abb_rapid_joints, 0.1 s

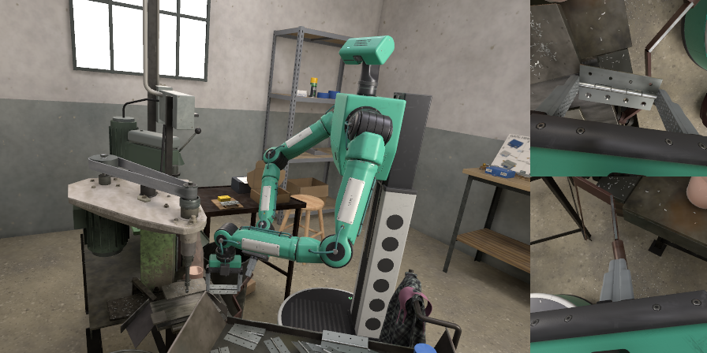R joints 53 5 -126 72 -14 -15 -97, 433 135 66, 21 67 -71, 96 -29 1, 0. L joints 8 21 -16 86 24 -87 114, 504 312 111, 0 -2 -100, -98 -18 0, 100. Torso joints 652. Base. Camera 325 1344 836, 6 -96 -27, -99 -9 9
T_ROB_R: MoveAbsJ [53.2,5.4,-125.8,72.3,-13.9,-14.8,-96.9], vmax, fine, tool0;
T_ROB_R: g_MoveTo 0.0;
T_ROB_L: MoveAbsJ [7.8,21.4,-15.9,85.7,23.6,-87.3,113.6], vmax, fine, tool0;
T_ROB_L: g_MoveTo 99.6;
Set_torso [651.8];
Set_base [0.0,0.0,0.0];

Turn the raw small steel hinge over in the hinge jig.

T_ROB_L: MoveAbsJ [7.2,17.8,-11.4,85.2,19.3,-88.8,127.0], vmax, fine, tool0;
T_ROB_L: g_MoveTo 93.6;
Set_base [0.0,0.1,0.0];
